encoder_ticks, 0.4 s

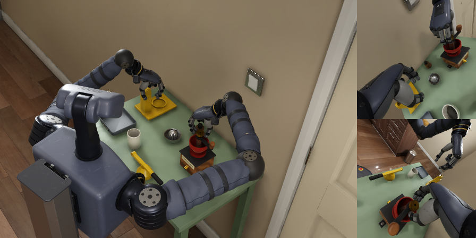R joints 96 29 -96 76 127 -68 -60, 561 -59 203, 0 -1 -100, -17 99 -1, 35, tips 16 22 124, 24 72 126, 7 71 125, -10 42 59, -22 41 54. L joints 57 38 -30 109 62 -97 14, 549 186 257, 0 0 -100, -85 52 0, 35, tips 15 -22 124, 24 -72 125, 6 -72 125, -10 -40 66, -21 -39 59. Torso joints 677. Base. Camera -521 -722 1449, 59 42 -68, 62 -78 5
3142,2381,953,2916,3492,1277,1367,35,16,22,124,24,72,126,7,71,125,-10,42,59,-22,41,54,2701,2482,1709,3285,2749,948,2207,35,15,-22,124,24,-72,125,6,-72,125,-10,-40,66,-21,-39,59,677,0,0,2048

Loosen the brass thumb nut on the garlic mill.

3294,2446,762,3147,3274,1588,1996,34,15,22,124,23,72,126,7,71,125,-10,40,65,-22,40,59,2701,2482,1709,3285,2749,947,2206,34,15,-23,124,24,-72,125,6,-72,125,-10,-40,65,-21,-39,60,676,0,0,2048
